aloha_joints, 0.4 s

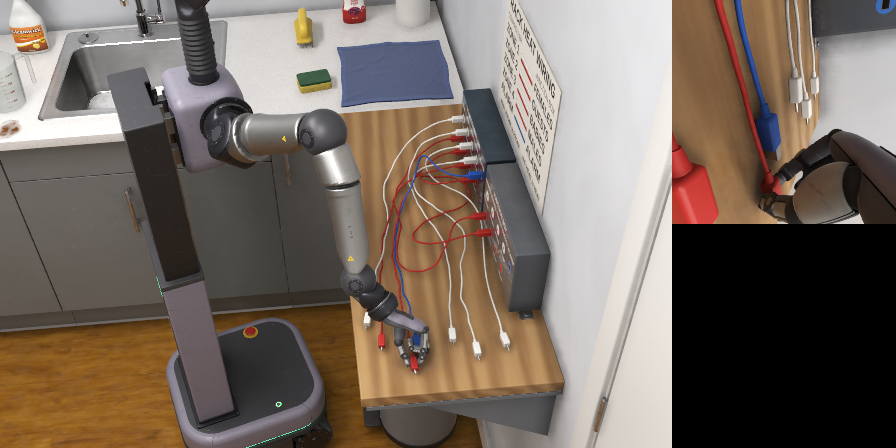R joints 140 45 -56 101 -34 33 -18, 265 -643 12, -16 -55 -82, 96 -29 0, 2, tips 12 29 105, 13 50 105, 5 37 59, -8 34 53. Torso joints 846. Base. Camera -174 -1566 1328, 23 70 -68, 93 -35 -5
[2.449, 0.794, -0.984, 1.762, -0.591, 0.580, -0.310, 0.02, 0.012, 0.029, 0.105, 0.013, 0.050, 0.105, 0.005, 0.037, 0.059, -0.008, 0.034, 0.053, 0.846, 0.000, 0.000, 0.000]

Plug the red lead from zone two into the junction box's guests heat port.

[2.647, 0.705, -1.052, 1.862, -0.876, 0.578, -0.283, 0.00, 0.014, 0.046, 0.098, 0.016, 0.032, 0.098, 0.005, 0.037, 0.056, -0.008, 0.034, 0.051, 0.845, 0.000, 0.000, 0.000]
